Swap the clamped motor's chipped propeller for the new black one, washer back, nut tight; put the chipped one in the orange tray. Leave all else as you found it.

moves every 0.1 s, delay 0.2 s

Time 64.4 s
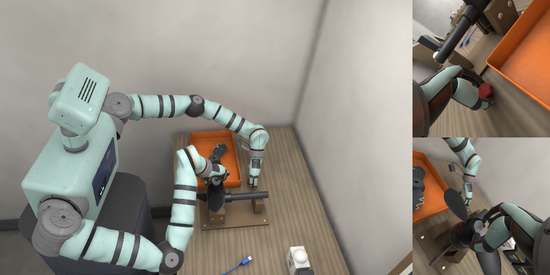C546 R508733422500600500595500532016t514519591i515558592m506538553e471722349 L548781458500600500505500600037t513484604i518436605m504434605e486708497

Rt500498500i500502500 Lt501491499i500507499m500500499
R499498499t500497500i500502500 Lt500498500i500502500m500502500
R499497499t499494500i499506500m500500501 Lt500501500i500504500m500501500
Rt499490501i499511501m500499505 Lt500496500
R498495499t499488506i499514506 L498496499t501485497i500508498m500503498
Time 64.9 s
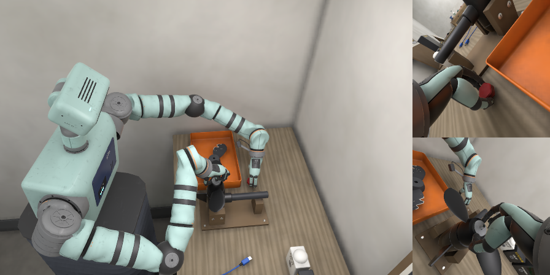C546 R508734422500600500595500532020t514517591i514561592m506538553e471722349 L547781458500600500505500600029t513482604i518439605m503442605e486708497

R498487499i499510506m500500505 L498489499500501500500t501481496i499509498m500504498
R499477497m500500505 L497480499500502500500t501484496
R500469487500500497500 L494471497500508500500t501483495i499512497m500507498
R500467474500500493500t500499501m500499503 L491466493500514500500
R502473459500500491500e497497469 L488465490500517500500t501481495i500514497m501508498
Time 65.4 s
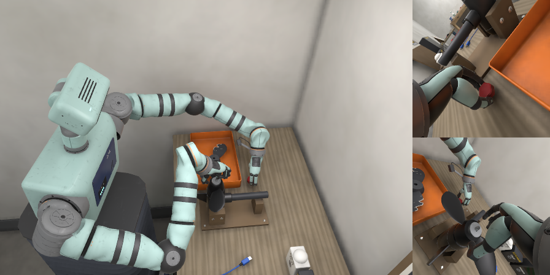C546 R508728421500600500595500532041t513504597i513576598m506537559e473719349 L547777458500600500506500600026t513480604i517440605m503443605e486706499

R503482449500500490500e490507462 L486464487500518501500t501478494i500516496
R503487446500501490500e485511458 L484464486500518501500t502477492m501508497
R504488445500501490500e482511458 L483465486500518500500
R504488445499500490500e478512459 L483465486500518500500
R504489446499500490500 L484465486500518501500t502477493i499516495
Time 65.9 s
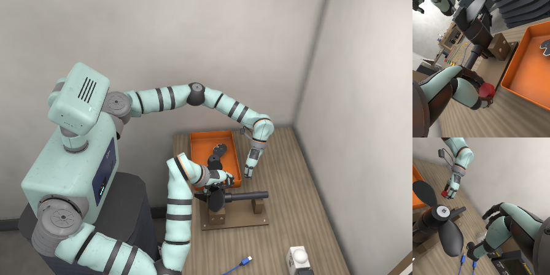C546 R511716400517599501593484532041t513503598i513576598m506536562e470718331 L542758453501600500536500593025t513480604i518441605m504444605e487694499

R504489446499500490500 L483465486500518501500
R504489445499500490500 L483466486501518501500
R504489446500501490500e467514470 L483466486501518501500
R504490448500501490500e468514476 L483466486500519501500
R503492458499500492500e473511482 L483466486500519500500
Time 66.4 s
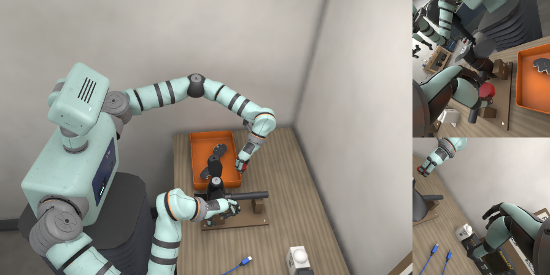C546 R514710370535594500588467533041t513503598i513576598m506536562e456723309 L533740446501600500565499576025t513480604i519441605m504445605e488683497

R501493471499500494500 L483466486500518500500
R500495486 L482468485500518501500t504477492
R500498497500501499500 L479472483500518501500
R500499500 L477476481500517501500
L474482479500518500500
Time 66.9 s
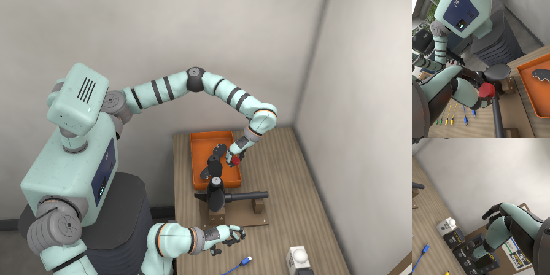C546 R516706350547588500583456533041t513503598i513576598m506536562e443728300 L524722438501600500587499549025t513480604i519441605m504445605e489672490

L472490476500518500500
L472497476500517501500
L478502481500513501500
L485504488500509500500
L491503495500505500500
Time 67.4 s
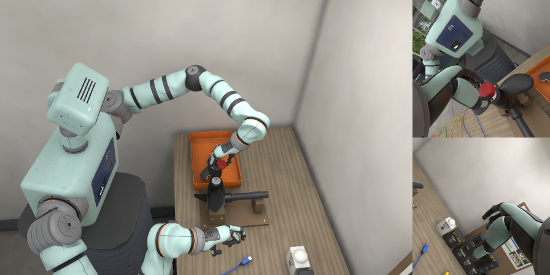C546 R516706350547588500584456532041t513503598i513576598m506536562e443728300 L511715425500600500598500517025t514480604i519441605m504445605e489665483

hold
hold
hold
hold
hold
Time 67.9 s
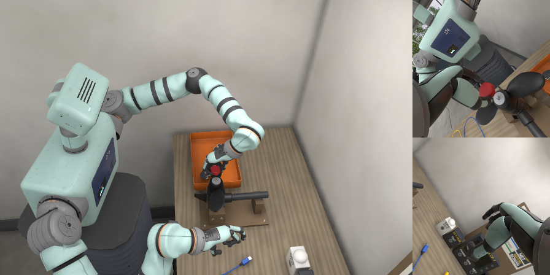C546 R516707350547588500584456532041t513503598i513576598m506536562e443728300 L507717422500600500600500509025t514480604i519441605m504445605e490666480

R499499502 L499499502
L500499502
R499498502
hold
L498499501
hold
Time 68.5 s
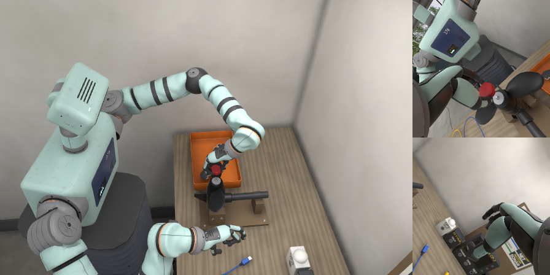C546 R517707351547588500584456532041t513503598i513576598m506536562e443728301 L507717422500600500600500509025t514480604i519441605m504445605e490666480

L499502500
L500509498
L501514497
L501515498
L499514500
L498510501
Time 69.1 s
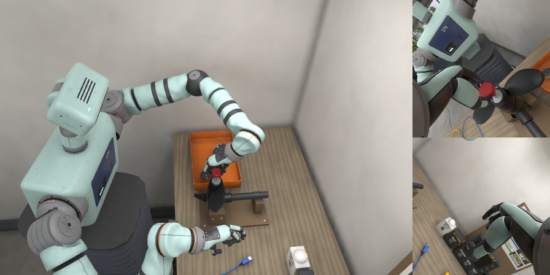C546 R517707351547588500584456532041t513503598i513576598m506536562e444728301 L508721421500600500600500509025t514480604i519441605m504445605e491668479

L498505501
hold
hold
L498500501500523500500
L497500501500546500500
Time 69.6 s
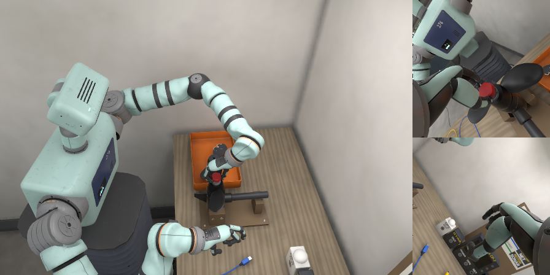C546 R517707351547588500584456532041t513503598i513576598m506536562e444728301 L508726421500600500600500509025t514480604i519441605m504445605e491671479

L497499500500554500500
L498499501500555500500
L498499502500555499500
L498499502500555499500
L499499502501555500500
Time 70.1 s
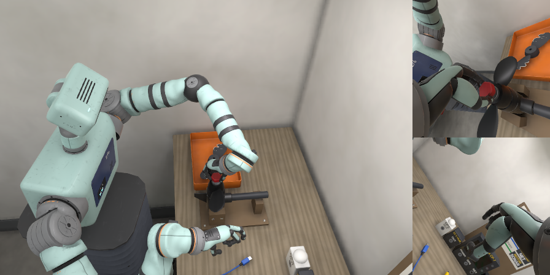C546 R516707350547588500584456532041t513503598i513576598m506536562e444728301 L507726421500600499579500438024t515480604i519440605m504445605e490662465

L499499502501551500500t500478493i498517495
L500497501500532499500
L500495500
L500495500500502500500
hold
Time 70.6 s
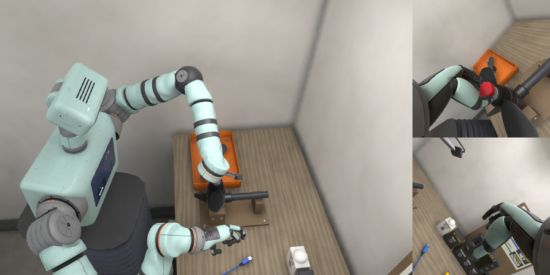C546 R516707351547588500584456532041t513503598i513576598m506536562e444728301 L507726422500600500502500400025t515479604i518440605m503445605e485651460

hold
hold
L499497505t500489497i500509498m500504498
L498498511t499500500i500501500m500501500
L495498515t500499500i500498500m500498500
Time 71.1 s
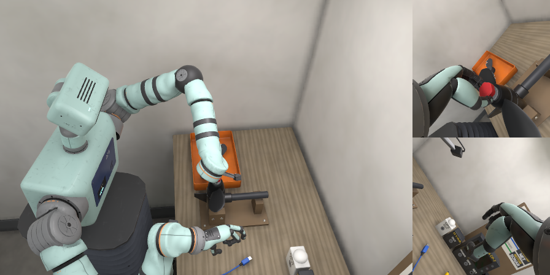C546 R517707351547588500584456532041t513503598i513576598m506536562e444728301 L507726422500600500500500400025t514480604i517440605m503445605e484650460

L491498518t500497500i500495501m500496501
L492499521t501495499i500495500m500496500
L495499522t502492499i500496500m500496500
L502499520t505496499i500492500m500490500
L509499516t505500500i500492500m500489500
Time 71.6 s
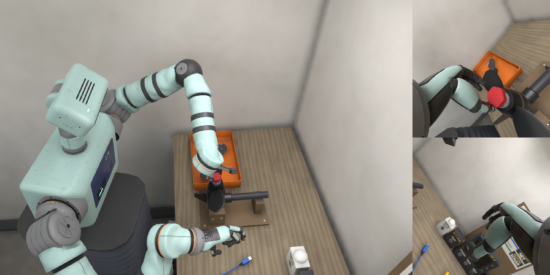C546 R516706350547588500584455532041t513503598i513576598m506536562e444728301 L503726429500600500500500400039t509491604i518437605m503442605e484649467

L514499509t505504500i500495500
L515499501i500499500
L512499493t504506500
L509499487t503507501
L503499484t502509501
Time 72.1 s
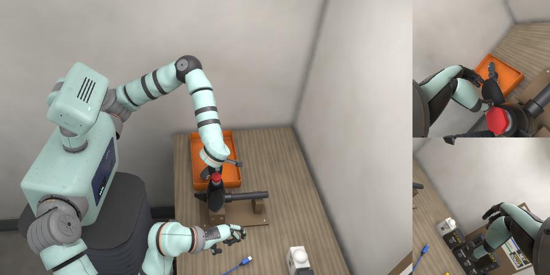C546 R517707351547588500584456532041t513503598i513576598m506536562e444728301 L509726435500600500500500400043t513486604i518430605m503431605e484649472

L496499482t499511501
L489499485t495511500
L485498491t493508500
L483498499t492505500
L483498507t492500500
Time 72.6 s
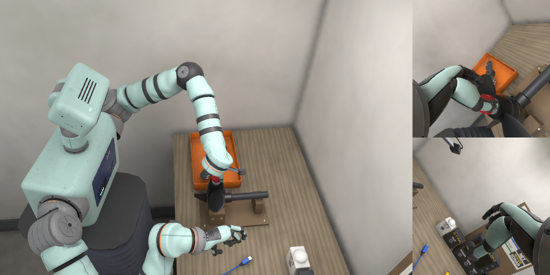C546 R517707350547588500584456532041t513503598i513576598m506536562e444728301 L509726427500600500501500400052t519495605i518430605m503431605e485650465

L489499514t494497500
L495499517t497495500
L502499517t500493500
L508499515t503492500
L512499510t506492500
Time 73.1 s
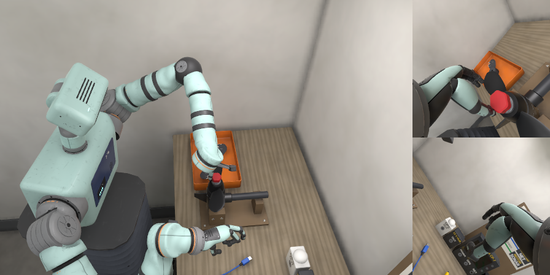C546 R516707350547588500584456532041t513503598i513576598m506536562e444728301 L504726431500600500500500400055t507498604i518430605m503431605e484649469

L515499503t508493500
L515499495t510497501
L512500488t510502501
L504500483t508506501
L497499481t504509501
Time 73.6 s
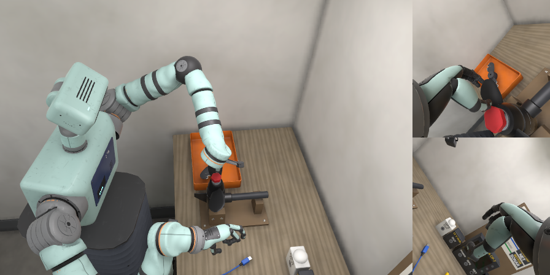C546 R517706351547588500584456532041t513503598i513576598m506536562e444728301 L510726434500600500500500400040t511483603i518430605m503431605e484649470

L490499484t500511501
L484499490t495511501
L482498499t493509500
L483498507t492504500
L488499513t491499500
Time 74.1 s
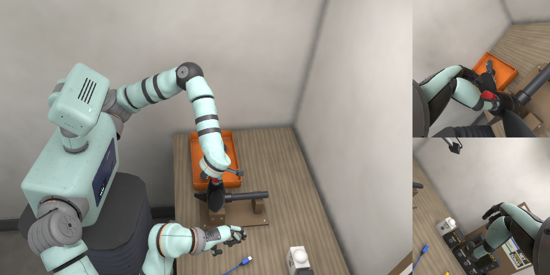C546 R517707350547588500584456532041t513503598i513576598m506536562e444728301 L508726426500600500501500400051t522494605i518430605m503431605e484650464

L494499518t490494500
L501499519t493490500
L508499517t499488500
L513499511t504488501
L515499503t507491501
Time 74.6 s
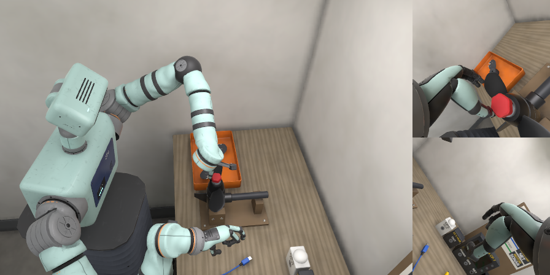C546 R516706350547588500584455532041t513503598i513576598m506536562e444728301 L504726433500600500500500400055t505498603i518430605m503431605e484648470

L514500494t508496501
L510499487t507500500
L503499484t505504500
L496499482t503509501
L490499485t500512501
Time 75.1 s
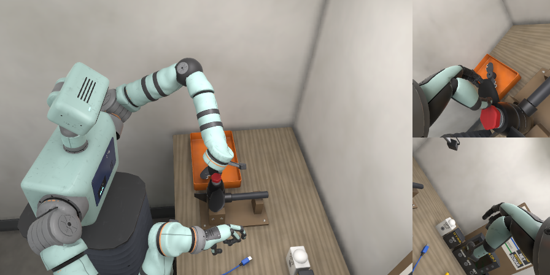C546 R517707351547588500584456532041t513503598i513576598m506536562e444728301 L511726432500600500500500400037t514480604i518430605m503431605e484649468

L484499489t494515501
L481499497t491513500
L481499506t488508500
L487498514t489501500e501501513
L493499518t490496500
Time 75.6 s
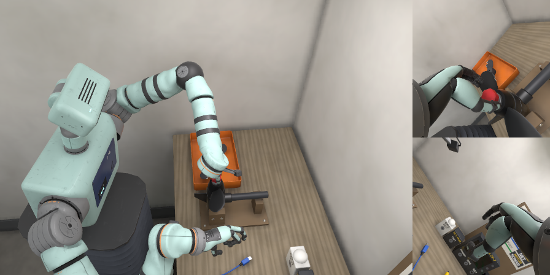C546 R517707350547588500584456532041t513503598i513576598m506536562e444728300 L506726426500600500501500400055t519498604i518430605m503431605e484649464

L501500519t494493500
L508500516t499491500
L513499509t503491500
L515498502t507493501
L514499495t510497501
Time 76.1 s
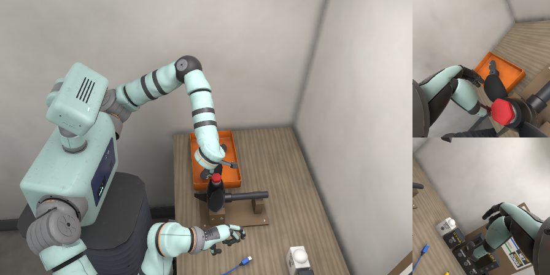C546 R516706351547588500584456532041t513503598i513576598m506536562e444728301 L506726434500600500500500400050t503493603i518430605m503431605e484649472

L511500488t510502501
L505500483t510506501
L497500482t506511501
L489499484t501513501
L485499489t496513501
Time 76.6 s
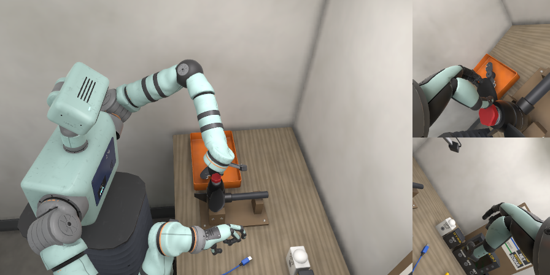C546 R517707351547588500584456532041t513503598i513576598m506536562e444728301 L512726430500600500501500400038t518481603i518430605m503431605e485650467

L488499495t493511500
L494499499t492506500
Lt492501500
Lt496497500
Lt499495500
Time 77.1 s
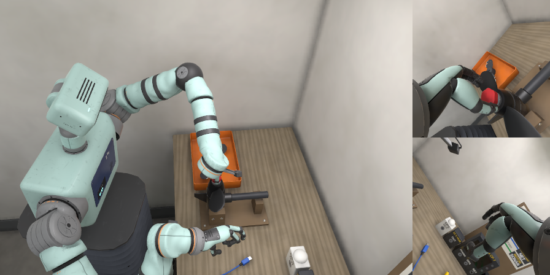C546 R516706350547588500584455532041t513503598i513576598m506536562e443728300 L507726426500600500500500400054t514497604i518430605m503431605e485650464

Lt500494500
L495498503t500493500
L489499507t500493500
L488500512t499492500
L491499517t499490500
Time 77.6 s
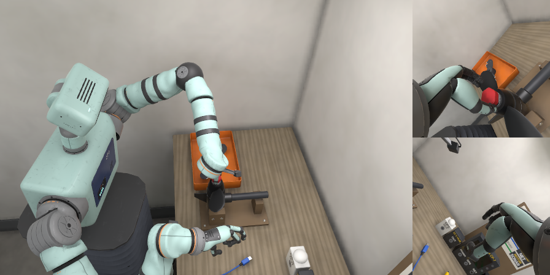C546 R517707350547588500584456532041t513503598i513576598m506536562e444728301 L507726426500600500500500400053t513496604i518430605m503431605e485650464

L498499519t501489500
L505499518t504489500
L511500514t506491500
L515499507t506494500
L515499498t504499500
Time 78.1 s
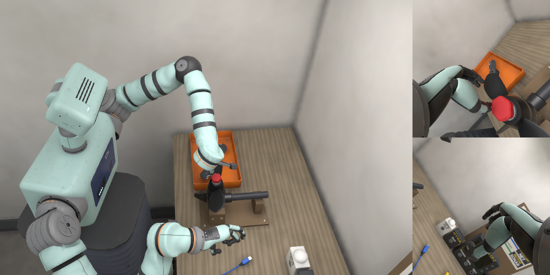C546 R516706351547588500584455532041t513503598i513576598m506536562e444728301 L505727434500600500500500400044t510487604i518430605m503431605e484649471

L514499491t501504500
L510498485t499506500
L504498480t498507501
L493499478t497507501
L482500479t498505500
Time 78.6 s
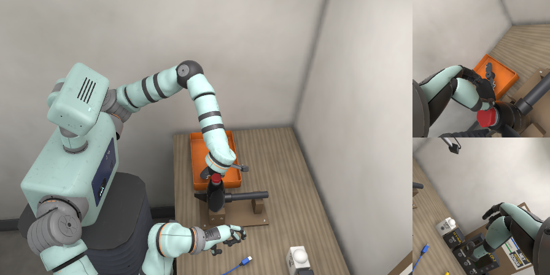C546 R517707351547588500584456532041t513503598i513576598m506536562e444728301 L513727430500600500501500400044t514487604i518430605m503431605e485650467

L481499486t499501500
L489498495
Lt500499500
hold
Lt500499500
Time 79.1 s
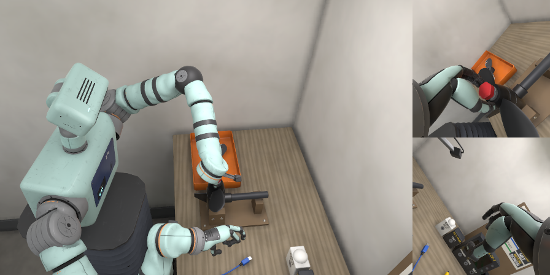C546 R516707350547588500584456532041t513503598i513576598m506536562e444728301 L507727422500600500500500400049t512492605i518430605m503431605e485651460

hold
Lt500498500i500503500m500502500
L499499501500499500500t500496500m500501500
L499499501500497500500t501488499i500507500m500504500
L499499501500490500500t500498500i500502500m500501500
L499499501500482500500t500502500i500499500
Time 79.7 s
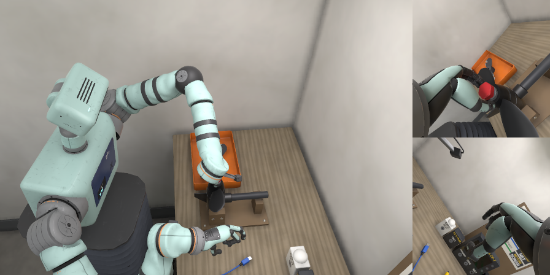C546 R516707350547588500584456532041t513503598i513576598m506536562e444728301 L507727422500600500502500400044t513489605i518433605m503432605e485651460

L500499501500470500500
L500498501499459500500
L499499501499455500500e510521509
L499499501500458500500
L499499501500474500500
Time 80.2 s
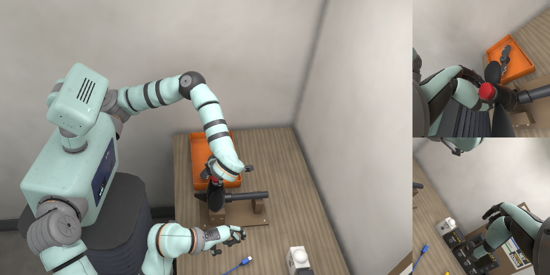C546 R517707350547588500584456532041t513503598i513576598m506536562e444728301 L507727422500600500553500415043t513488605i518433605m503433605e487656460

hold
hold
hold
Lt500497500i500503500m500502500
Lt500491500i500508500m500508500
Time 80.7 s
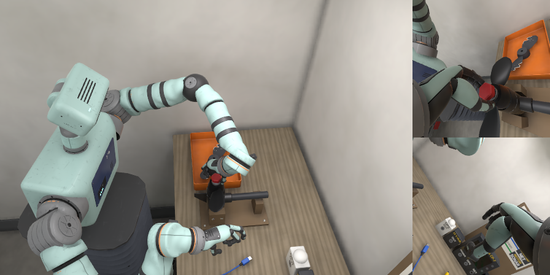C546 R516707351547588500584456532041t513503598i513576598m506536562e444728301 L507727422500600500577500436043t513488605i518433605m503433605e489661464

Lt500488500i500512500m500512500
Lt500489500i500508500m500511500
Lt501494498i500505498m500500499
Lt502481494i499513496m500500498
Lt503470488i499520493m501505497
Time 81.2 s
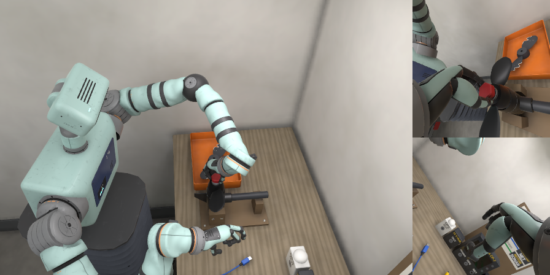C546 R517707351547588500584456532041t513503598i513576598m506536562e444728301 L507727422500600500576500435027t512481605i518440606m503443605e489661464

Li499521493
L498498502500503500500t504469488i499524492m500509498
L498498502500521500500
L498498502500541500500t505469487
L498498502500549499500t504475491i500520494m501505498
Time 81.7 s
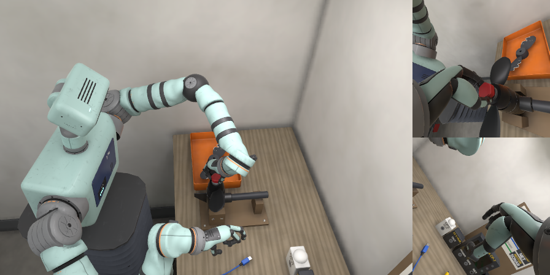C546 R517707350547588500584456532041t513503598i513576598m506536562e444728301 L507727422500600500572500431025t512479604i517440605m503444604e489661464

L499498502500550499500t504476491i500519494m501504498
L499498502500550500500t503473490i500522493m501505498e492483503
L500498502500550500500t503470488i500524492m501507498
L500498502500550500500t503469487i499525491m501507497
L500498502500550500500m500508497
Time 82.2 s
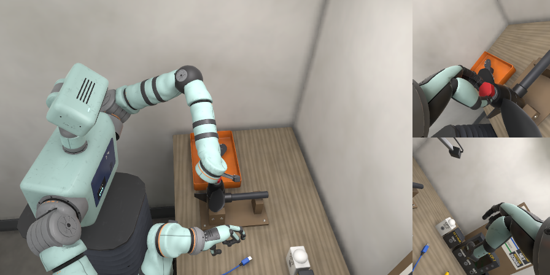C546 R516707350547588500584456532041t513503598i513576598m506536562e444728301 L507727422500600500487500401025t513479604i518440605m503444604e485651461

L501498501500550500500t505470487m500508497
L500498501500550500500e496495533
L500498501500550500500
L501498501500548500500
L501498500499542500500
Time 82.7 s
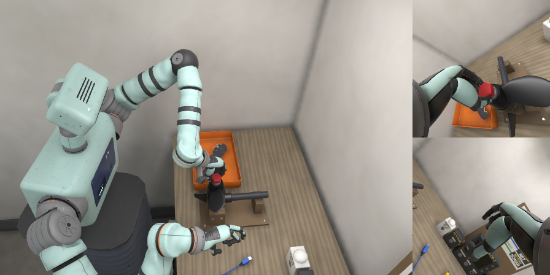C546 R516706351547588500584456532041t513503598i513576598m506536562e444728301 L507727423500600501411500454024t513479604i515440605m502444604e481644473

L501498499499535500500
L501498498500528500500t497470487
L500498498500523500500t494470487
L500498497500513500500
Lt491470488i504525491
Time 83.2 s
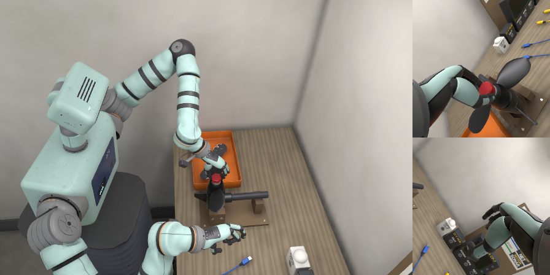C546 R517706351547588500584456532041t513503598i513576598m506536562e444728301 L508727424500600500402500521023t521478604i513440605m502445604e478646492

L499498497499501500500
Lt490470487
L499498498
Lt496477492i498518494m501505498
Lt498492498i498506499m501502499
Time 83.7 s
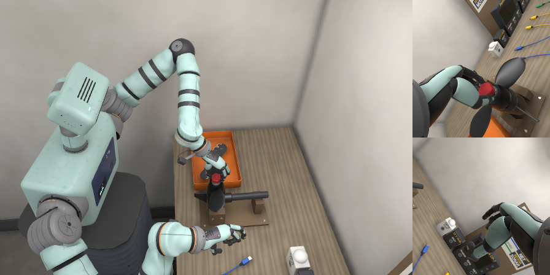C546 R517707351547588500584456532041t513503598i513576598m506536562e444728301 L508727423501600500404501529024t518479604i520441605m502444604e477647495

L500499500500500501500t502501500i499499500m500501500
Lt501501500i499498500m500499500
Lt500501500i500498500
L499498500t500501500i500497500m500498500
Lt499506500i500495500m501494500
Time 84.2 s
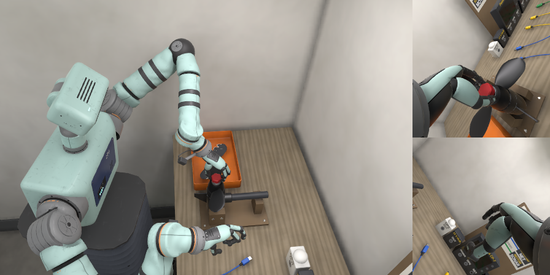C546 R517707351547588500584456532041t513503598i513576598m506536562e444728301 L508727423500600500404500529029t519482604i519438606m502443604e477647495

L499497500t496512500i499490500m501487500
L499496501t495515500i499486500m501483501
L499488501t495510500i499491500m501488501
L497479501
L491469504
L484461508
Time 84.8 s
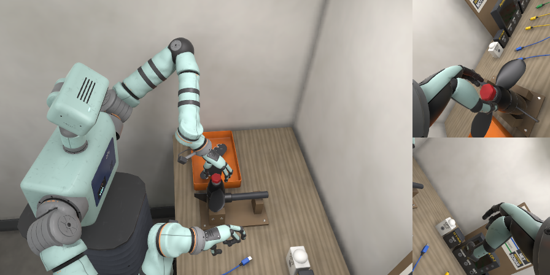C546 R517707351547588500584456532041t513503598i513576598m506536562e444728301 L508725423500600500404500529058t515496605i518424606m503426605e476646496

L477459512
L473463514
L476471513i500501500
L483481509
L491490505
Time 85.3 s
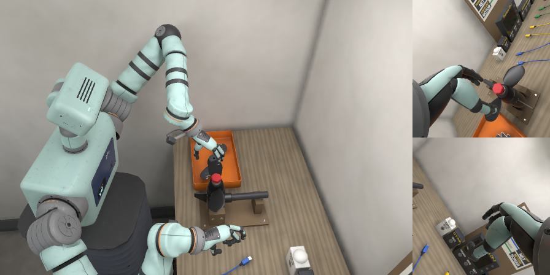C546 R516707351547588500584456532041t513503598i513576598m506536562e444728301 L499706427501600500404501529061t513497605i517424606m503425605e464638505

L497496502
hold
hold
hold
hold
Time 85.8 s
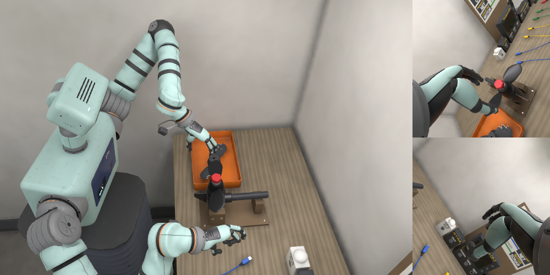C546 R517707351547588500584456532041t513503598i513576598m506536562e444728301 L494701430500600500404500529060t513497605i517425606m503425605e460637508

hold
hold
hold
hold
hold
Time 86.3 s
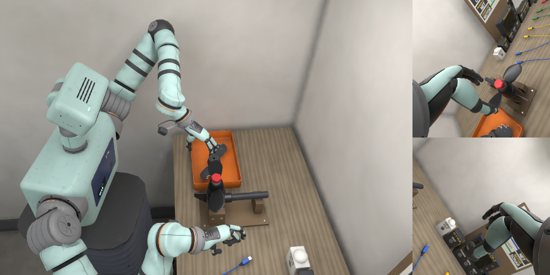C546 R517707351547588500584456532041t513503598i513576598m506536562e444728301 L494701430500600500404500529060t513497605i517425606m503425605e460637508

hold
hold
hold
hold
hold
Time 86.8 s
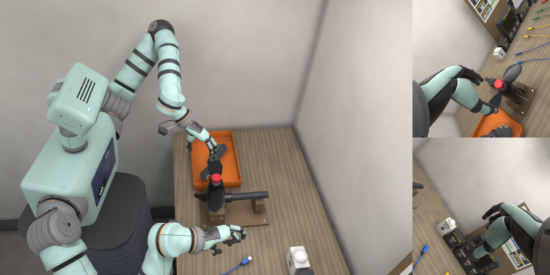C546 R517707351547588500584456532041t513503598i513576598m506536562e444728301 L494701430500600500404500529060t513497605i517425606m503425605e460637508

done
